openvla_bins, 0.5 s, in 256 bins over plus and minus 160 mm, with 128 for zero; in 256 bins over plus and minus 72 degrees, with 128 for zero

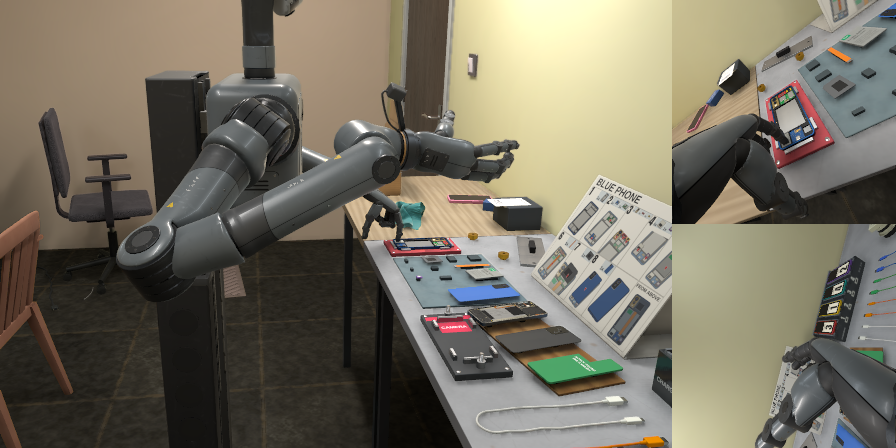R 237 -150 1038, 59 -41 70, 77 55 -33, 96, tips 17 -13 122, 29 106 123, 6 107 125, -18 107 121. L 128 30 1752, -12 96 26, -94 -3 -33, 55, tips 17 2 124, 28 -94 125, 6 -44 75, -13 -40 66. Base. Camera 610, 1 -95 -31

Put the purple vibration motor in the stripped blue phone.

128 128 129 128 128 128 255 128 128 128 128 128 128 128 128 128 128 128 128 128 108 122 128 128 128 149 128 128 128 128 130 128 128 128 128 128 128 128 128 128 128
